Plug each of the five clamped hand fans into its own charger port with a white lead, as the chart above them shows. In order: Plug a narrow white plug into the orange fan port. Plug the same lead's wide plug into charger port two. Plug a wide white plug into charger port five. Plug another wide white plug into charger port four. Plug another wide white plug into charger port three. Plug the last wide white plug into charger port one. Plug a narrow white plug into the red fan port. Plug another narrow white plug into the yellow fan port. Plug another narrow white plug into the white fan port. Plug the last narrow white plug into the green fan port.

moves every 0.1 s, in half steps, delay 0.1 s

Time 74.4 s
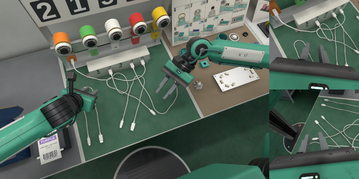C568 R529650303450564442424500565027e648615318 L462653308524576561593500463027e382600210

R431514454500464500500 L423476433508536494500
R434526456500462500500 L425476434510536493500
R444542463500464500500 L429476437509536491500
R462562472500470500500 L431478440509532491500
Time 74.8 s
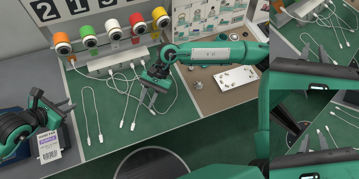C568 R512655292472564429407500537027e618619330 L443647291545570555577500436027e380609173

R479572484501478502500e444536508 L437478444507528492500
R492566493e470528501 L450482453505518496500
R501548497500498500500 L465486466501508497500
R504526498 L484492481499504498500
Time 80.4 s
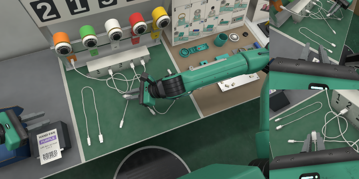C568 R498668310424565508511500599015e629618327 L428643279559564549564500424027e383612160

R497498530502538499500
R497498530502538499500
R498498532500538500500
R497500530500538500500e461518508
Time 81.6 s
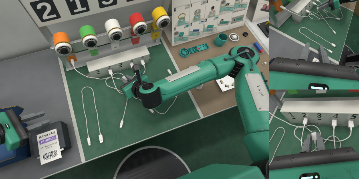C568 R494669332458565563583500556015e604631331 L428643279559564549564500424027e383612160

R496508529501528502500
R494514529502522499500
R495516527502512499500
R494516521500504500500
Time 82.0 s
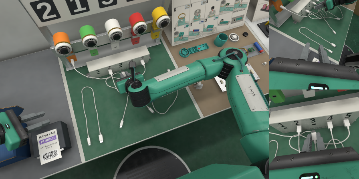C568 R493671339472565571593499537015e596634330 L428643279559564549564500424027e383612160

R499510512
hold
hold
hold
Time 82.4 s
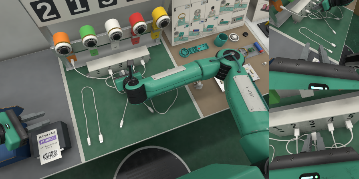C568 R492674342474565572594499535015e596635330 L428643279559564549564500424027e383612160

R499498507501504502500
R495496513
R497496512500502500500
R498496510
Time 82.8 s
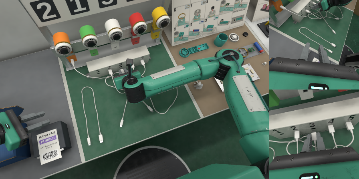C568 R491674344475564572594500533015e595636330 L428643279559564549564500424027e383612160

R498498510
R496498511
R494498516
R495498522 L502498499
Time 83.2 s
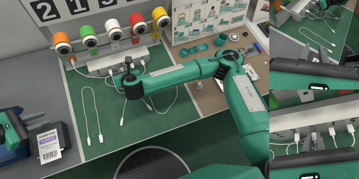C568 R490674345475565572594499533015e594635330 L428643279559564549564500424027e383612160

R494498521
hold
R502498504
R505498496
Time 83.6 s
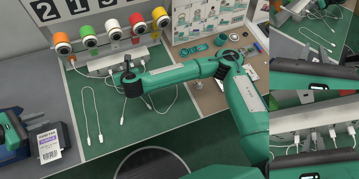C568 R490674347475565571594499533015e594635330 L428643279559564549564500424027e383612160

hold
hold
hold
R503498496500500500512
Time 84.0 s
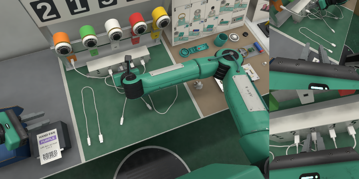C568 R490674347475564572594500533015e594635330 L428643279559564549564500424027e383612160

hold
hold
hold
R507488492 L515502495
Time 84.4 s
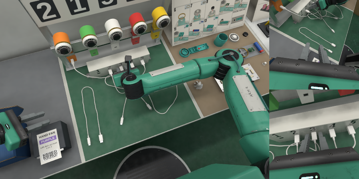C568 R490674347475564572594499533027e594635330 L428643279559564549564500424027e383612160

R515468480500498500500e509482505 L539512483
R533454473500490500500e534470506 L560520473501502502500
R558452474500480500500 L575526468500510500500
R577458480500472500500 L571524472500520500500
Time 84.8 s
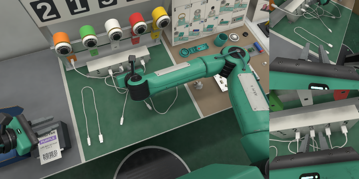C568 R495667342471564571592499539027e598632331 L438646275559565548563500422027e384613158

R582468486498466501500 L551516482500530500500
R582474491498464501500 L534510488500536500500
R583476493500464500500e641468460 L527508491500538500500
R584476490500462500500e641464447 L525508492500540500500
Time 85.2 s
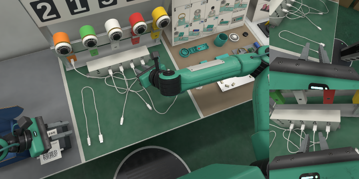C568 R513660340454565561580500561027e625626328 L448650272569565533543500410027e382612163

R584476490498462501500e635466434 L525508492500540500500e489486559
R585476492498464501500e626468425 L526508494500538500500e489484563
R585478492500464500500e615470417 L525508497500538500500
R585478492500464500500e602472412 L525510497499538498500
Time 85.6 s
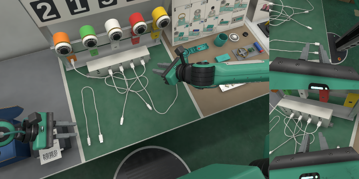C568 R531655338439565546560499580027e655618314 L453652270575565512515500401027e380609175

R583476493498464501500e590474411 L523510498500538500500
R583476493498462501500 L522510500500538500500
R583476493498462501500 L523508502500538500500
R583478493498464501500 L523510502500538500500
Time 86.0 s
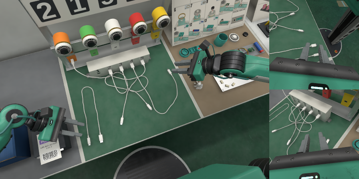C568 R550650336429565527535500594027e676613294 L458655271576564489485500401027e379607190

R582478491500464500500 L522510505502538499500
R581476492500464500500 L521510506502538499500
R578478491498468501500 L519512506500538500500
R569480491498476501500 L519512506500538500500e518494578
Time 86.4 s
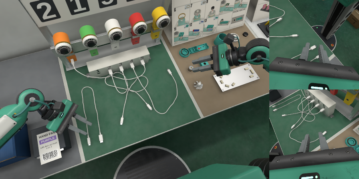C568 R570645335424564505507500600027e687612276 L464658272568564465454501411027e381608211

R555484493500486500500 L518512505500538500500
R535490494500492500500 L517514503501538502500
R513496496 L515516504500538500500
L513518505500538500500
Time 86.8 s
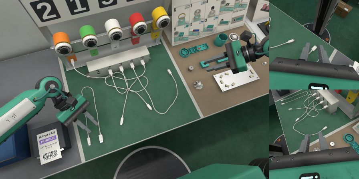C568 R578642334423564500500500600027e689612271 L467661273557564449433501426027e385607223

R499498498 L511520504500538500500
L507522501500538500500e529504559
Re499500503 L506524499500538500500e532502556
L504522498502536499500
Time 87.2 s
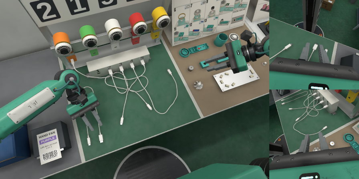C568 R578642334423564500500500600027e689611270 L470666275537564433412501452027e393609241

L500522500502534499500
L497518499501528502500
L498520496501522502500
L498514496500514500500
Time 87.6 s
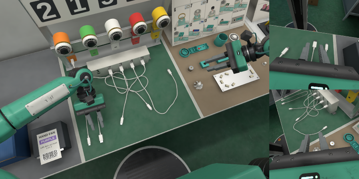C568 R578642334423564500500500600027e689612271 L470671275521564427404500472027e398611248

L498504496500506500500
hold
hold
hold
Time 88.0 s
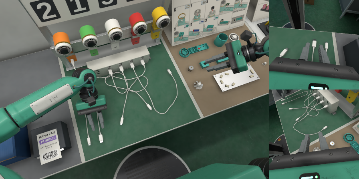C568 R578643334423564500500500600027e689612271 L470672275519564426403500475027e398612249

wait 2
R496498497 L496500497
hold
L496500497
R498498496
hold
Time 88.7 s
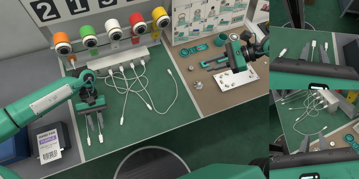C568 R578643334423564500500500600027e689612271 L469672275519564426403500475027e398612249

L500500496
L502512481
L504524467
L505530464e494508492
L504532471e498512496
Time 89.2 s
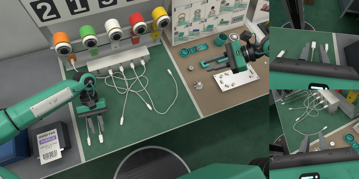C568 R578643334423564500500500600027e689612271 L470675271519564426403500475027e397613247

L503530483e499516498
L501528488
L501520493
L500514496
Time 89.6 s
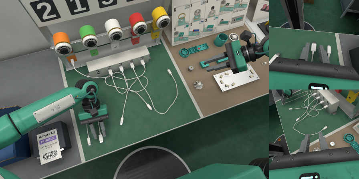C568 R578643334423564500500500600027e689612271 L470682267519564426403500475027e397617246

L499508498
hold
hold
L499498498500500500473
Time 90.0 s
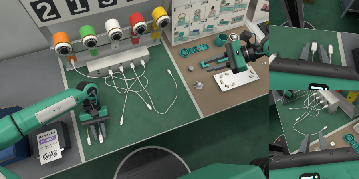C568 R578643334423564500500500600027e689612271 L471684267519564426403500475027e397617246

hold
hold
hold
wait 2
L498496496
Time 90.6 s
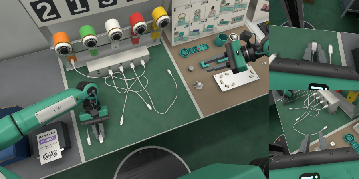C568 R578643334423564500500500600027e689612271 L470684267519564426403500475015e397617246

L498480496500498500500
L499462498503494501500
L502458499503484501500
L502462499503474501500
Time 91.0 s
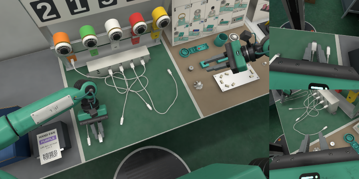C568 R578643334423564500500500600027e689612271 L471679267522565427404500471015e396615245

L500474500503480501500
hold
hold
hold
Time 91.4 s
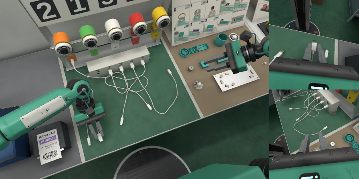C568 R578643334423564500500500600027e689612271 L471674267529566431408500461015e393613240

Re497502504 L499488503503484501500e491488486
L499476507505468502500e481480465
L499474512506464504500
L502476513506464504500
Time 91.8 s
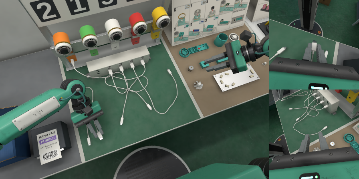C568 R578642334423564500500500600027e689612271 L471671269540569439417500444015e389610234

L503480519504462503500
L500482522504462503500
L500486522504462505500
L501488524504462505500
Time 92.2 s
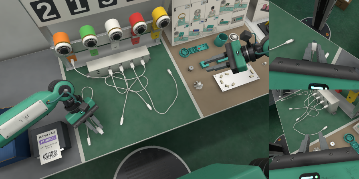C568 R578643334423564500500500600027e689612271 L471667273552571453433500425015e387609228

L501490524504464503500e493486477
L500492527504464503500e493486477
Re497498504 L500494527502462504500
L500494527502462504500
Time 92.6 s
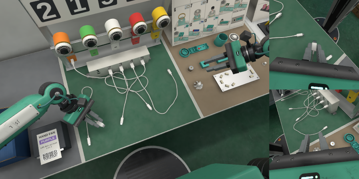C568 R578642334423564500500500600027e689613271 L471665280562574473461500408015e384606221

L500496527502462504500
L498500528502462504500
L498498528502462504500
L500498527502462504500
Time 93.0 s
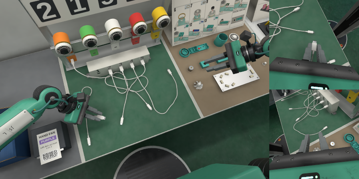C568 R578643334423564500500500600027e689612271 L471665287565576493489500401015e383605216

L500498527501462502500
L499498530501464502500
L499498530501464502500
L498498528500462500500
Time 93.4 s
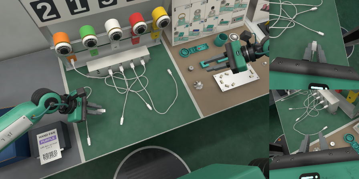C568 R578643334423564500500500600027e689612271 L471665293564577509514500401015e382604214

L498498528500462500500
L498496528500462500500
L498496528500462500500e505472506
L498498528502462499500e507472510
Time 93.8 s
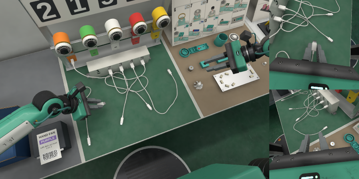C568 R578643334423564500500500600027e689612271 L471665300558577529545499411015e383599214

L498496528502462499500
L495498527502462499500
L495496527502462499500
L497496526502462499500
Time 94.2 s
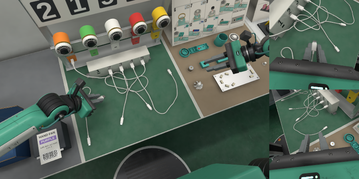C568 R578643334423564500500500600027e689612271 L470664307548576545569500427015e384594216

L498498528502462499500
L497498526504462498500
L495498527504462498500
L495496527504462498500
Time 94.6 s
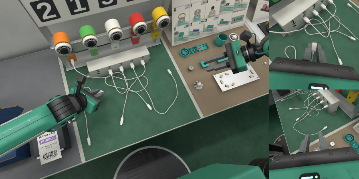C568 R578643334423564500500500600027e689612271 L469664312536574557585500447015e386593220

L495496527505462497500
L495498527506462499500e511524537
L497498526506462499500e513520540
L497498526506462499500e517520545
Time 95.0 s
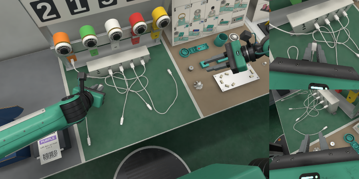C568 R578643334423564500500500600027e689612271 L469664320516571568597500476015e388599229

L496502524506462499500e522520549
L494502525506462499500e522518549
L494504525506462499500e528518553
L496506524505464502500
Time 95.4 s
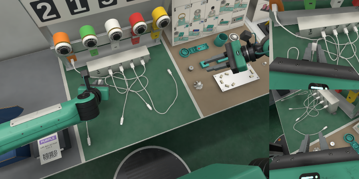C568 R578643334423564500500500600027e689612271 L468665326496568573600500505015e393603239

L497510521505466502500
L496514520505468502500
L496522515505474502500
L497530512505480502500
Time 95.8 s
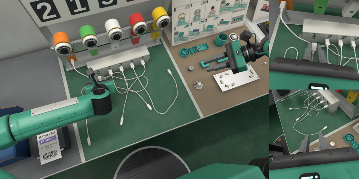C568 R578643334423564500500500600027e689612271 L467667330480566573596500527015e398606248

L497532508503488501500e519520524
L496528502500494500500e511510514
L497514499e505506506
Le501504502
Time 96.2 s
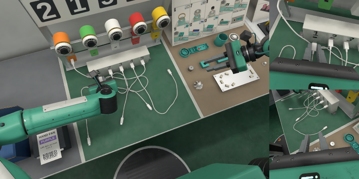C568 R578642334423564500500500600027e689612271 L467674332473565572594500535015e402611253

hold
hold
L495498504503498501500
L493496512505496502500
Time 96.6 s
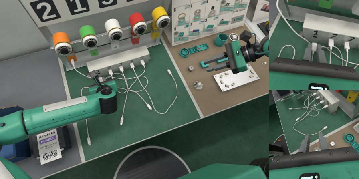C568 R578643334423564500500500600027e689611271 L466674333473564572594500535015e402611253

L493498512
L495498509
L495498509
L495498512
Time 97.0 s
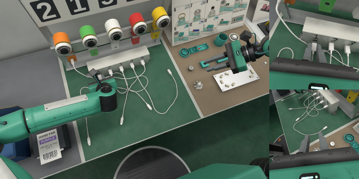C568 R578643334423564500500500600027e689611271 L465674336472563572593500536015e402612254

L494498514
L490498520
L492498520
L493498512
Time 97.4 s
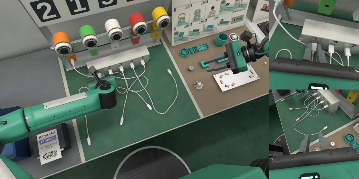C568 R578642334423564500500500600027e689611271 L465674338472564572593500536015e403612254

L496498502
L499498494
L501498493
hold
